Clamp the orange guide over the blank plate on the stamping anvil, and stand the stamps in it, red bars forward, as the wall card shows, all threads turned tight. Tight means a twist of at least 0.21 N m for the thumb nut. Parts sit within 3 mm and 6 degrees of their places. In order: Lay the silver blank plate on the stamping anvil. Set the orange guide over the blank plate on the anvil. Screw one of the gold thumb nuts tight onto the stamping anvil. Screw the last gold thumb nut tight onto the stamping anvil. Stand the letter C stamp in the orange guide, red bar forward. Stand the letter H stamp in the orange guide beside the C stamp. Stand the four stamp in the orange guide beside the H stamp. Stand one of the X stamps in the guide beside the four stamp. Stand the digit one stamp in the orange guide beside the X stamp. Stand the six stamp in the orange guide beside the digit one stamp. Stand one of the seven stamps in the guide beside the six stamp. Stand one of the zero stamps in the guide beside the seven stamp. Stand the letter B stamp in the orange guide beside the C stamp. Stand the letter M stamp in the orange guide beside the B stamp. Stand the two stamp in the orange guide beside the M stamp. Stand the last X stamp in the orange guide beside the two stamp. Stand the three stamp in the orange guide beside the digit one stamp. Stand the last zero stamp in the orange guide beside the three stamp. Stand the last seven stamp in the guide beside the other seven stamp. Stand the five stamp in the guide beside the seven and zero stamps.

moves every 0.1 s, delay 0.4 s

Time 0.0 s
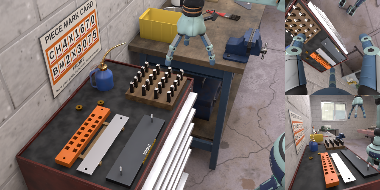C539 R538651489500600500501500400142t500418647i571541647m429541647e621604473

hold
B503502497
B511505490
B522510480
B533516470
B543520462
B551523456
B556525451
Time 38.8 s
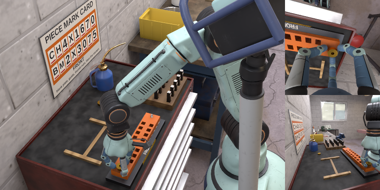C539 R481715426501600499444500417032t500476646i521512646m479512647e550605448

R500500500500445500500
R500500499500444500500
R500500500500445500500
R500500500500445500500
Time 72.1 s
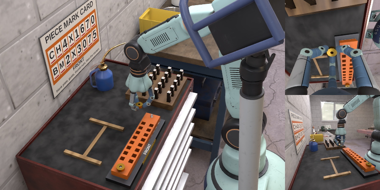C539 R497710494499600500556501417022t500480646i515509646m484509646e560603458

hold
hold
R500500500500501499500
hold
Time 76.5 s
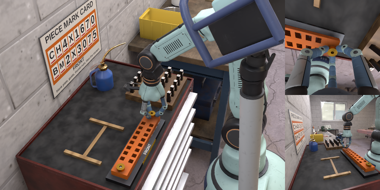C539 R507715488501600500569500572022t500481646i516510647m483509647e568601454

R499499500500534501500
R500499500500512501500
hold
hold
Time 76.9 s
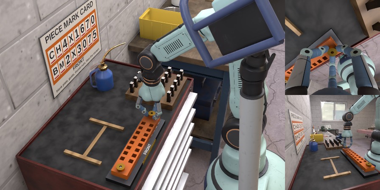C539 R507715488500600500600500491022t500481646i516509647m484509647e568601454

R499499500500497500500t500506497i492495496m506494496
R499499500500490500500t500502499i497498499m502498499
R499501500500471500500t500499500i501500500m499501500
R499502499500452500500t500497500i503501500m497502500
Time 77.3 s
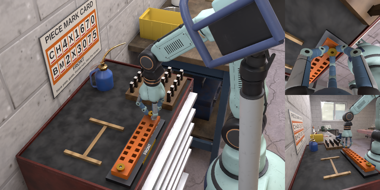C539 R507715488500600500596500471022t500480646i516509647m484509647e568601454

R500502499500443500500t500496500i504501500m497502500
R500501500500441500500
R500500500500440500500t500499500
R500500500500440500500i502501500m498501500
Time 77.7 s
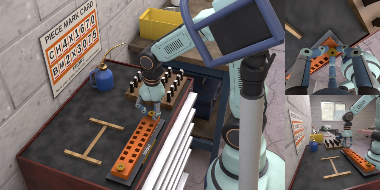C539 R507715488500600500600500502024t500480646i517511647m483510647e568601454

R500500500500441500500
R500500500500442500500t500499501m499501500
R500500500500441500500
R500500500500442500500
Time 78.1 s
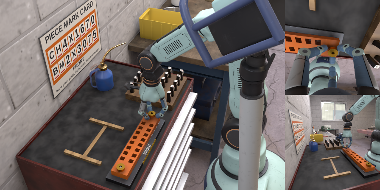C539 R507715488500600500561500579031t500476646i520512647m480511647e567601454

R500500500500441500500
R500500500501441500500
R500500500501440500500
R500500500500441499500
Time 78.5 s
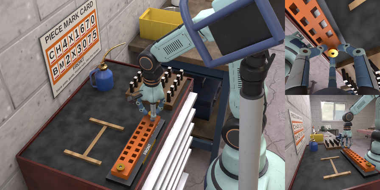C539 R507715488500600500478500597033t500475647i521512647m479512647e567601454

R500500500500441499500
R500500500500440500500
R500500500500441500500
R500500500500441500500
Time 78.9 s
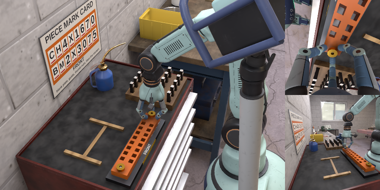C539 R507715488500600500410500544033t500475647i521512647m479512647e568601454

R500500500500440500500
R500500500501441500500
R500500500501441500500
R500500500500441499500
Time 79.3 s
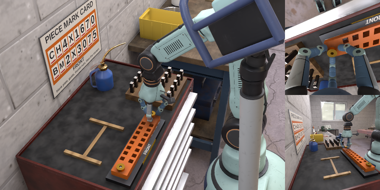C539 R507715488500600500410500457033t500475647i521512647m479512647e568601454

R500500500500440499500
R500500500500441500500
R500500500500441500500
R501500500500444500500
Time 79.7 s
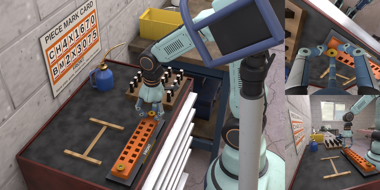C539 R506715488499600500477500403033t500475647i521512647m479512647e568601454

R500500500500465500500
hold
R500500500500498500500
hold
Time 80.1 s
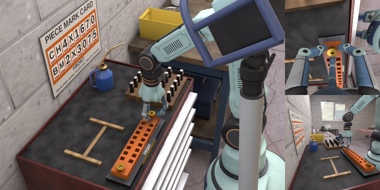C539 R507715488500600499569500427033t500475647i521512647m479512647e567601454

hold
R500500500500501501500t500506500i495497500m504497500
hold
R500500500500503500500t500506500i494497500m505497500
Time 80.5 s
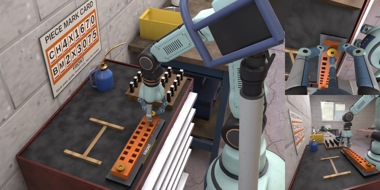C539 R507715488500600499576500435033t500475647i521512647m479512647e567601454

R500500500500509500500t500501500i494497500m505498500
R500500500500528500500i499499499m505498500
R500500500500549500500t500504498i495497497m503498498
R500500500500557500500t500509497i491495495m507494496
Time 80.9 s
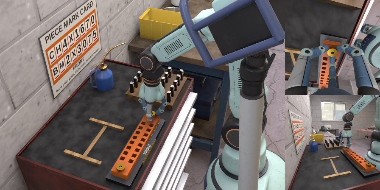C539 R507715488499600500575500434026t500479647i518511647m482510647e568601454

R500500500500560500500t500513495i487493493m510491493
R500500500500559500500i487493493m511490493
R500500500500559500500t500512495
R500500500499559500500i488492494
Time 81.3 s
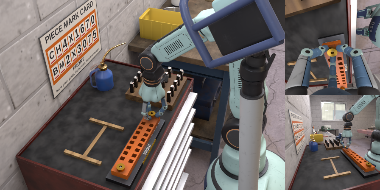C539 R507715488499600500532500405023t500479647i517509647m484511647e568601454

R501500500499561500500
R501499500500560500500
R501499499500559500500
R501500499500559500500
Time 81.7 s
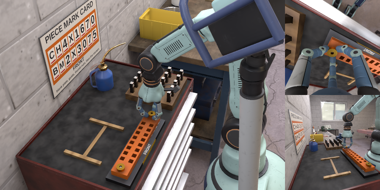C539 R506715488500600501446500416021t500481647i515510646m485510646e568601454

R501500500500559500500
R500499499500560501500i490491494m511489493
R501499499500560501500
R501499499499560501500
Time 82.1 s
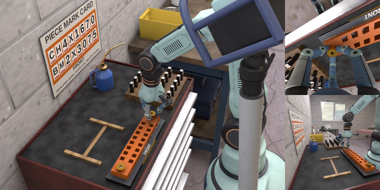C539 R506715488500600501401500489021t500481647i515510646m484510647e568601454

R500500499499560500500
R501499499500560500500
R501499499500559500500
R500499499500559501500
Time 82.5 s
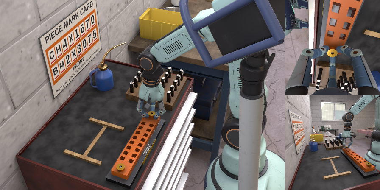C539 R506715488500600501430500571021t500481647i515511647m484510647e568601454

R500499499500560501500
R500499499500560500500
R500499499500560500500
R500499499500560500500
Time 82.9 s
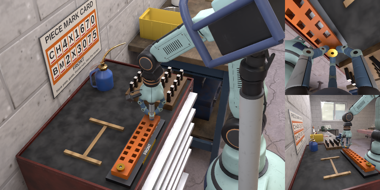C539 R507715488501600500512500599021t500481647i515510647m484510646e567601454

R500499499500560501500i490491495m511488493
R500499499500559501500
R500499499500556500500
R499499499500535500500
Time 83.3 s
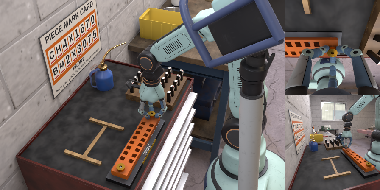C539 R507716488500600500585500552021t500481647i515510647m484510646e567601454

R499499500500512500500
hold
Rt500510495i492493495m508489494
Rt500507497i495496498m505493497
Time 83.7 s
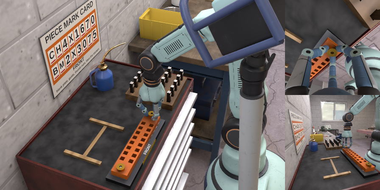C539 R507716488500600500596500473021t500481647i516509647m485509646e568601454

R499499500500497500500t500502499i498499499m502498499
R499499500500490500500t500499500i501500500m499501500
R500499500500471500500t500497500i503501500m498501500
R500500500500451500500t500495500i504501500m496502500
R500500500500442500500t500495500i505501499m495502500
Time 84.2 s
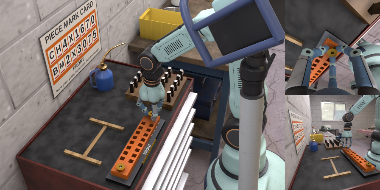C539 R507716488500600500595500468022t500481647i516510647m484509646e568601454

R500500500500441500500t500497500m497502500
R500500500500441500500t500500499i502501499m498501500
R500500500500441500500
R500500500500441500500i499500500
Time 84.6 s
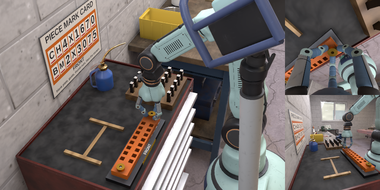C539 R507715488500600500599500510028t500478647i519512648m482511647e568601454

R500500500500440500500
R500500500500440500500
R500500500500440499500
R500500500500441499500
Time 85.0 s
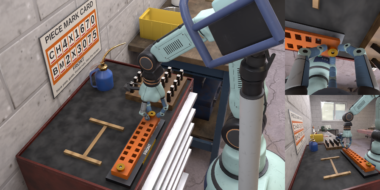C539 R507715488500600500555500584034t500475647i522513646m479513647e568601454

R500500500500441500500
R500500500500441500500
R500500500500441500500
R500500500500441500500
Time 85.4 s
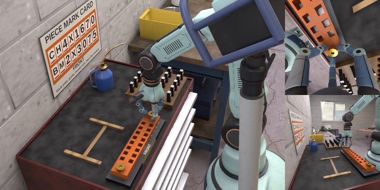C539 R507715488500600500468500595033t500476646i521512647m479513647e567601454

R500500500500440500500
R500500500500440500500
R500500500500441500500
R500500500501441500500
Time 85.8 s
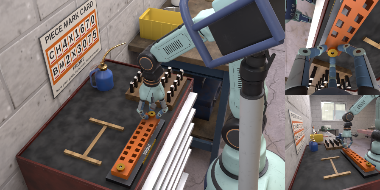C539 R507715488500600500406500535033t500476646i521512647m479513647e568601454

R500500500501441500500
R500500500500440499500
R500500500500441499500
R500500500500440500500
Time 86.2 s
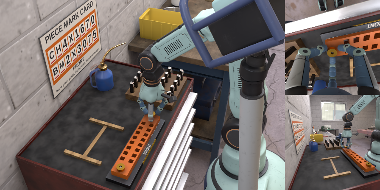C539 R507715488500600500415500448033t500476646i521512647m479513647e568601454

R500500500500440500500
R500500500500442500500
R500500500500445500500
R500500500500465500500
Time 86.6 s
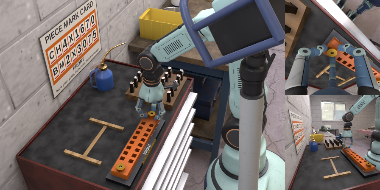C539 R507715488500600500487500401033t500476646i521512647m479513647e568601454

hold
hold
hold
Rt500504500i496497500m505497500
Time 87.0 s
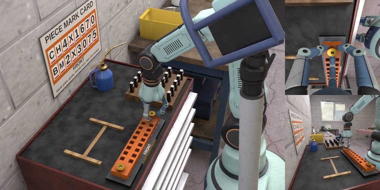C539 R507715488500600500568500427033t500476646i521512647m479513647e567601454

R500500500500501500500
R500500500500503500500t500504500i496497500
R500500500500509500500t500499500i495497500m505497500
R500500500500528500500t500499500i499500500m505497500
R500500500500548500500t500501500i498499499m501499499
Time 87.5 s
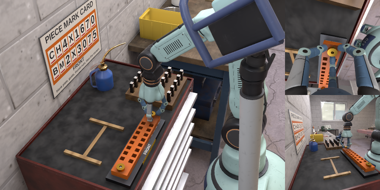C539 R507715488500600500575500434032t500476646i520512647m479512647e567601454

R500500500500557501500t500505499i493497497m505496497
R500500500500559500500t500509497i489494495m509492494
R500500500500560500500t500511496i487493494m512491493
R500500500500560500500
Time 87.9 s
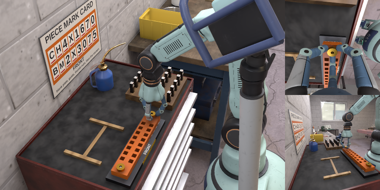C539 R507715488500600500560500420025t500478647i518509648m484510648e568601454

R500500500500559500500i489493494m512491493
R500500500500559500500t500509496i490493494
R501500500500559500500
R501500500500560500500
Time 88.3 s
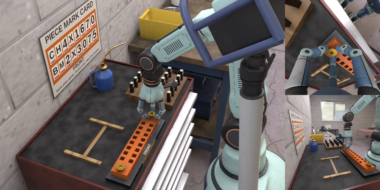C539 R507715488500600500466500406021t500480646i515509646m485511647e568601454

R501499500499560500500
R501499500499559501500
R501500500500560501500
R501499499500560500500
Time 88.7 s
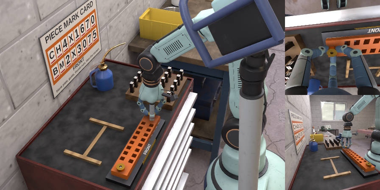C539 R506715488500600501406500467021t500480646i515509646m485511647e567601454

R501499499500560500500
R501500499500559500500m511490494
R501499498500559500500
R501499498499560501500
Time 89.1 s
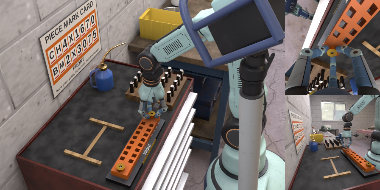C539 R506715488500600500410500544021t500480646i515509646m486511647e567601454

R500499499500560501500
R500499499500559500500
R500499498500559500500
R500499499500560500500
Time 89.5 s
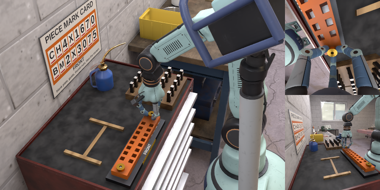C539 R507715488501600500478500597021t500481646i515510646m486512647e567601454

R500499499500559501500
R499499499500560501500
R499499499500559500500i488494494
R499499499500556500500
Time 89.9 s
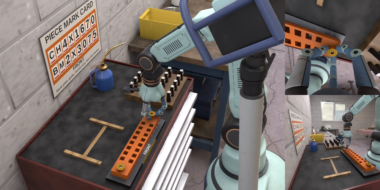C539 R507716488501600500571500571021t500481646i516509646m486512647e567601454

R499499499500534501500
R499499500500512501500
R499499500500502500500
Rt500507497i490495495m508491495
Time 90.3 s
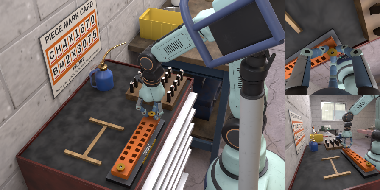C539 R507716488500600500599500489021t500480646i516509646m486511647e567601454

Rt500508496i489494494m509490494
Rt500507497i491495495m507492495
R499499500500497500500t500502499i497498499m503497499
R499499500500490500500t500499500i501501500m499501500
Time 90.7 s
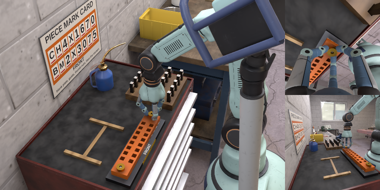C539 R507716488500600500595500469021t500480646i516510646m486511647e567601454

R499499499500471500500t500497500i503502500m498502500
R500499499500452500500t500496500i504501500m497502500
R500500500500442500500m497502500
R500500501500441500500t500499500
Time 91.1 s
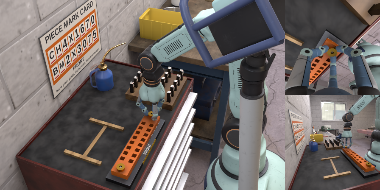C539 R507716488500600500596500471022t500480646i516510646m486511647e567601454

R500500500500441500500i501500500m497501500
R500500500500440500500m497499500
R500500500500441500500t500500501
R500500500500442500500
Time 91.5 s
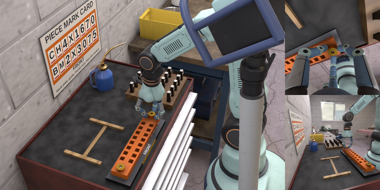C539 R507715488500600500591500543030t500476646i520512647m483514647e567601454

R500500500500441500500t500499500i501500500
R500500500500440500500
R500500500500441500500
R500500500500441499500
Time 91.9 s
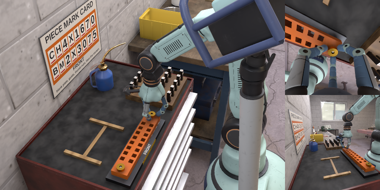C539 R507715488500600500523500597032t500476647i520512647m480513647e568601454

R500500500500442499500
R500500500500441500500
R500500500500441500500
R500500500500440500500
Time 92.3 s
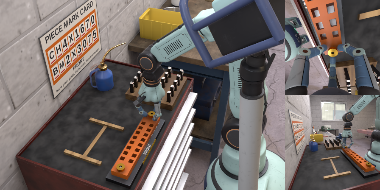C539 R507715488500600500438500578033t500475646i521512647m479513647e568601454

R500500500500440500500
R500500500500441500500
R500500500501441500500
R500500500501440500500
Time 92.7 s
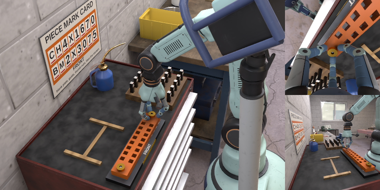C539 R507715488500600500401500512033t500475646i521512647m479513647e568601454

R500500500500441499500
R500500500500441499500
R500500500500441500500
R500500500500441500500
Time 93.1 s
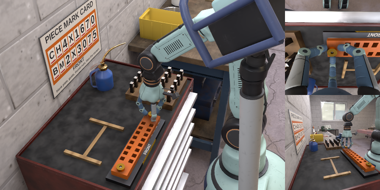C539 R507715488500600500429500430033t500475646i521512647m479513647e568601454

R500500500500441500500
R500500500500445500500
R500500500500466500500
R500500500500488500500
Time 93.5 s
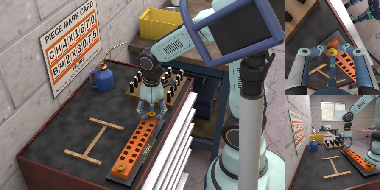C539 R507715488500600500511500401033t500475646i521512647m479513647e568601454

hold
hold
Rt500505500i495498500m505496500
R500500500500501500500
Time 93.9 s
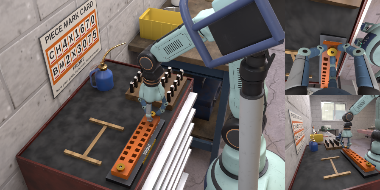C539 R507715488500600500574500433033t500475646i521512647m479513647e567601454

R500500500500503500500i495498500
R500500500500509500500t500499500i499500500m505497500
R500500500500528500500t500501500i498499499m502499499
R500500500500548500500t500505498i494496497m506496497
R500500500500557501500t500508497i490494495m509493494
